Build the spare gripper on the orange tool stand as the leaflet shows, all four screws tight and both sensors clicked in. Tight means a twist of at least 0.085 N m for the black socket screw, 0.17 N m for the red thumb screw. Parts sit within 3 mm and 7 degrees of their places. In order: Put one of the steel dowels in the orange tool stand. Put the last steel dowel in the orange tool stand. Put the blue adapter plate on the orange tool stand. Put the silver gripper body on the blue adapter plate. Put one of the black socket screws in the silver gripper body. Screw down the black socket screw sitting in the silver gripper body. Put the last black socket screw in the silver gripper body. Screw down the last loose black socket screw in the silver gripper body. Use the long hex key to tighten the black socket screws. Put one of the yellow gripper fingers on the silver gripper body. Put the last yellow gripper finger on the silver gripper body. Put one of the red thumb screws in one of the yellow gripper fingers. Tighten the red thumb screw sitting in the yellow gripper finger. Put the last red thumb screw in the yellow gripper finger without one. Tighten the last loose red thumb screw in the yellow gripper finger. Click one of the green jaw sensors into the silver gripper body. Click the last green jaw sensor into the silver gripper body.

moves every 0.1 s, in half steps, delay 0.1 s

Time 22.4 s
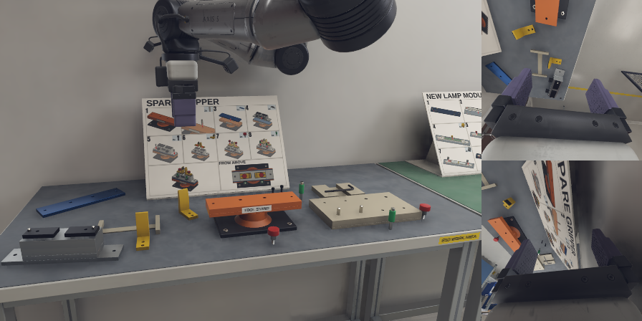C517 R457522519500600500478500598094e534502530 L469533424500600500522500402094e531484369

hold
R499502490498500502500
R492506457489500507500
R485508416479500514500
R484506406475500516500
R489502435483500513500
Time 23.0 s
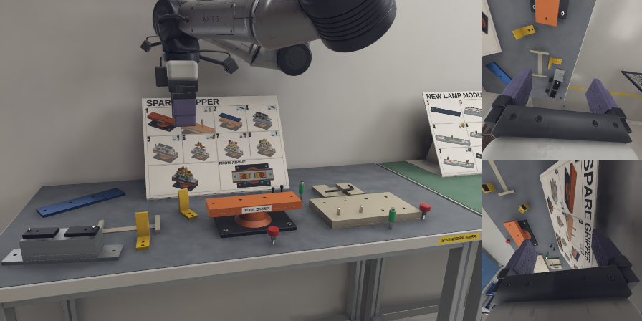C517 R455524507493599490478509597094e535503524 L470533424500600500522500402094e531484369

R496500474
R500500496498500502500
hold
hold
B502500500
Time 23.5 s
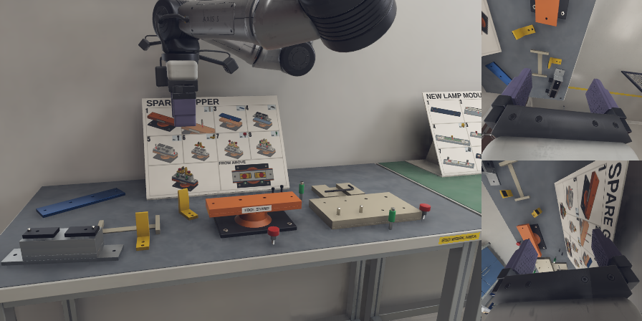C517 R454524501489598484477513597094e536503519 L470533424500600500522500402094e531484369

B512500500
B528500500
B543500500
B552501500
B556501500
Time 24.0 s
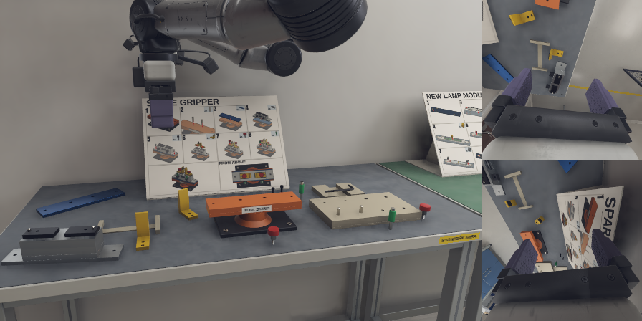C517 R441524499489598484477513597094e526503517 L457533421500600500522500402094e521484367

R500500498 B554500499
B546500499
B533500500
B517500500
hold
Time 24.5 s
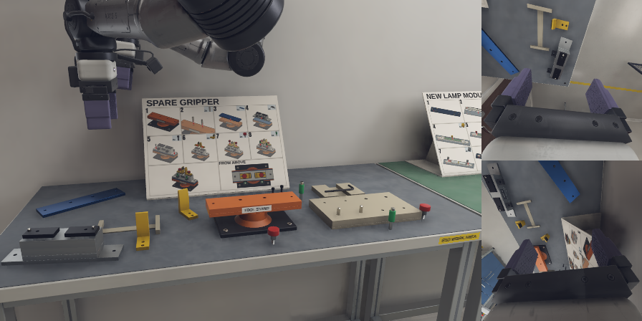C517 R417523493489598484478513597094e501503511 L433533415500600500522500402094e495484361

hold
hold
hold
hold
hold
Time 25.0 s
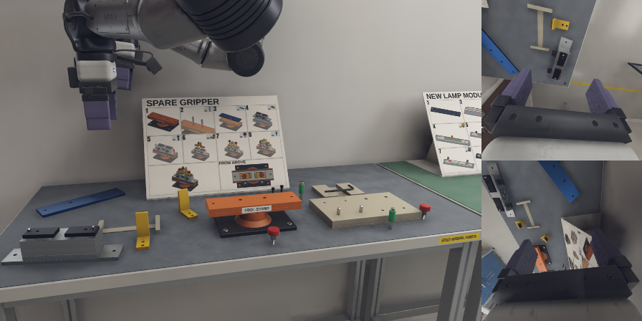C517 R418524493489598484478513597094e500503511 L433533416500600500522500402094e494484361

L504498500
L510496503500500500460
L529502508500500500460
L555512515500500500460
L585528521
L602538529500500500460
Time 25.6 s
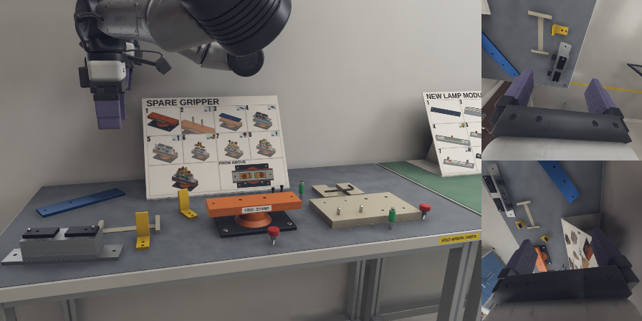C517 R418524493489598484478513597094e500503511 L439533417500600500522500402084e498486360

L614542532500500500460
L618544532500500500460e571526496
L618544532500500500467e568522498
L618544532
L618544532
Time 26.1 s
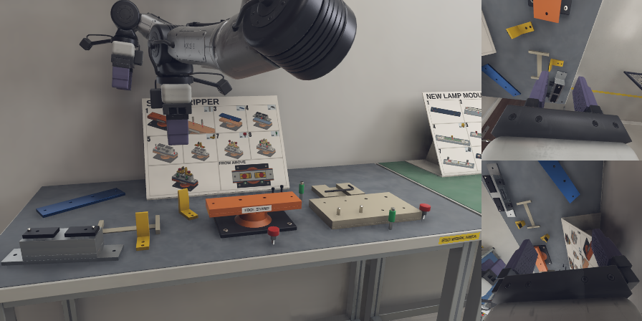C517 R418524493489598484478513597094e500503511 L469544425499600500522500402039e516494359

L620546532500500498500
L618544532e569514510
L616544532e565510512
L616544530e567510514
L620544532e569508518
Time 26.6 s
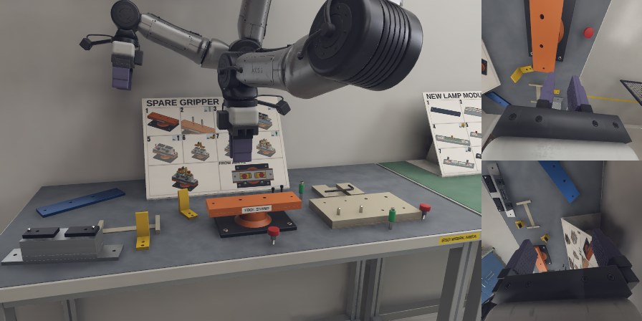C517 R418524493489598484478513597094e500503511 L501556434500600500522500403024e536498361

L618544532500498500500e567506520
L616544532e566504524
L618544532e564502525
L618542532e562500529
L618542532e559498533
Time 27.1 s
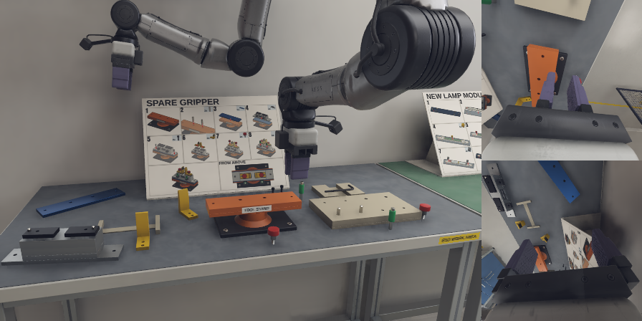C517 R418524493489598484478513597094e500503511 L532568443500600500523500403024e554499367

L616544532e557498537
L610544529e551498538
L598542526e543498540
L573536518e529498533
L543530512
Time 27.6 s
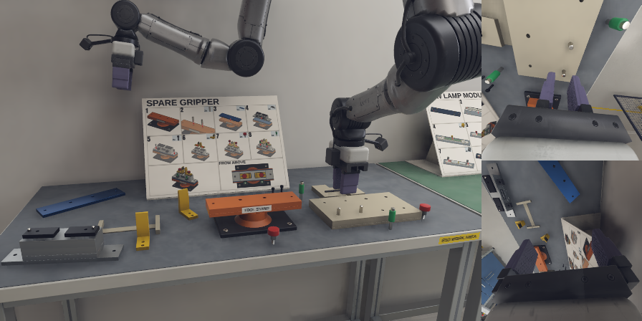C517 R418524493489598484478513597094e500503511 L562580451500600500523500403024e568499377

L520522506
L506512502
hold
hold
hold
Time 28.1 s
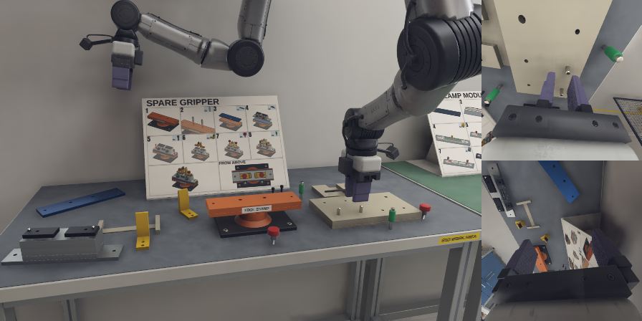C517 R418524493489598484478513597094e500503511 L568585453500600500523500403024e570499381

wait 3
L504504496
L507508493
L509516491
L509524493
L506524497
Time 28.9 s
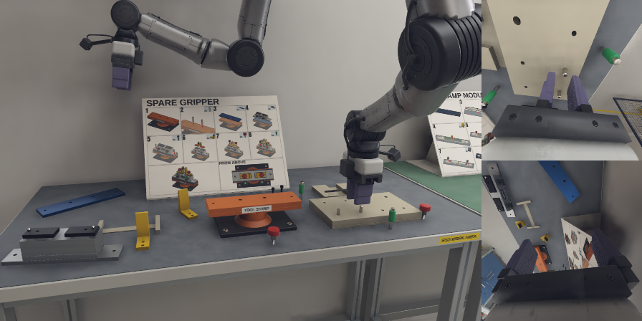C517 R418524493489598484478513597094e500503511 L569587451500600500523500403024e570499381

L502520498
L500514500
L498508500
hold
hold
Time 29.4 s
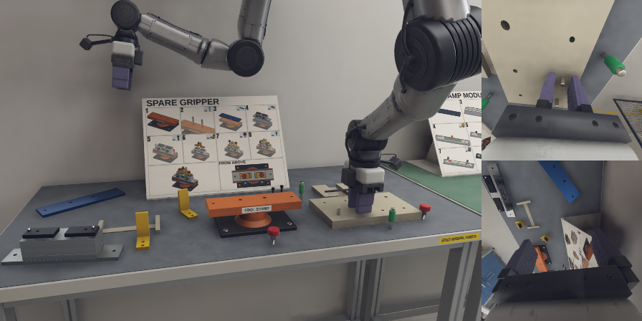C517 R418524493489598484478513597094e500503511 L570592451500600500523500403024e570499383

L500500500500500500476
hold
hold
hold
hold
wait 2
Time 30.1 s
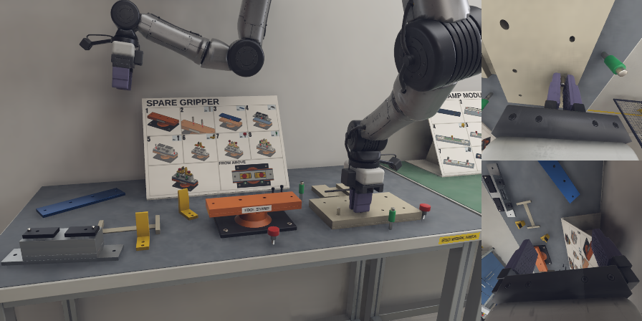C517 R418524493489598484478513597094e500503511 L570592451500600500523500403008e570499383

hold
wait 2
L500492500
L500484500
L500478500
L500474500e499498486
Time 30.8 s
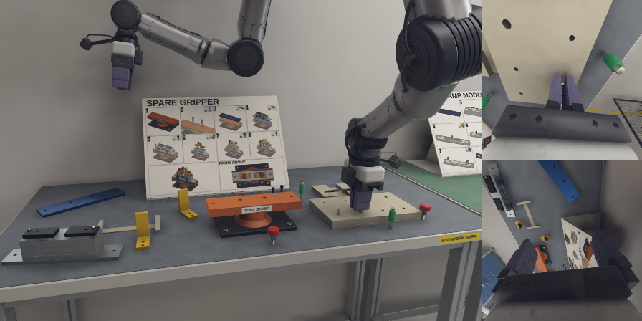C517 R418524493489598484478513597094e500503511 L570590451500600500523500403006e570499382

L500478500
L498486498
L490480501
L476470502
L450466502
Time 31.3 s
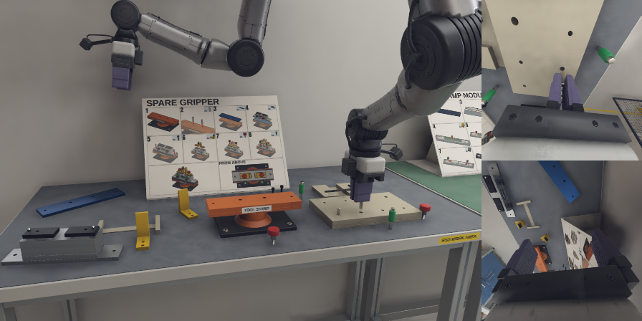C517 R418524493489598484478513597094e500503511 L569584451500600500523500403006e571499379

L428466500
L403468502e453510488
L391472503e442512493
L385478504e438514499
L387484503e439512505
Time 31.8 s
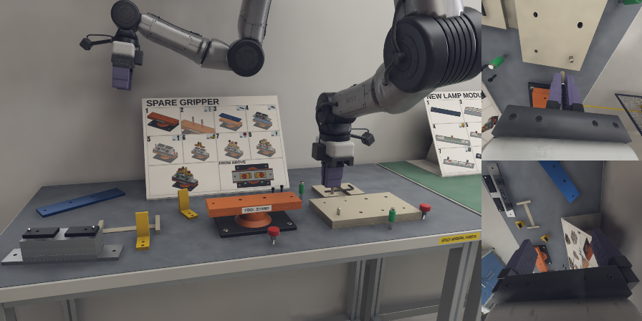C517 R418524493489598484478513597094e500503511 L548576451500600500523500403006e562500376

L385490502e435510509
L385496502e435510513
L397506503e439508515
L418512501
L446514501
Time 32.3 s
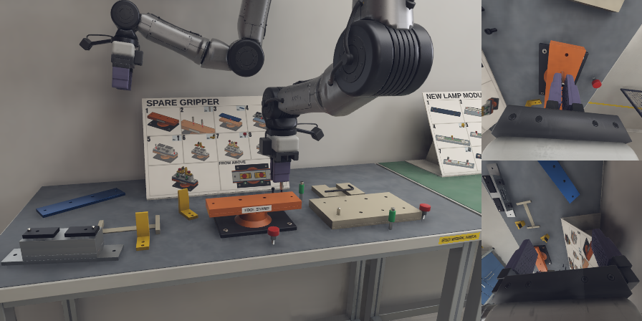C517 R418524493489598484478513597094e500503511 L519574452500600500523500403006e545503378

L468516501
L486512501
L496508500
hold
hold
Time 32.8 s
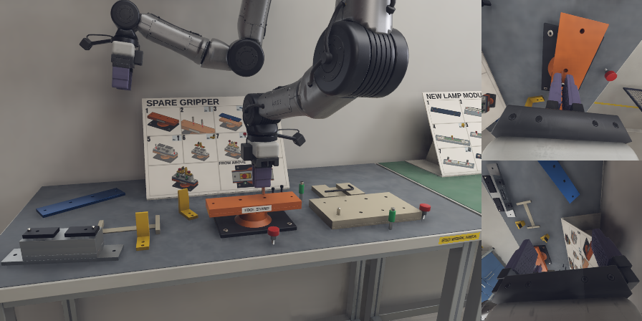C517 R418524493489598484478513597094e500503511 L510577452500600500523500403006e540503381

hold
hold
hold
L502500500
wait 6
L500500498
L500500496
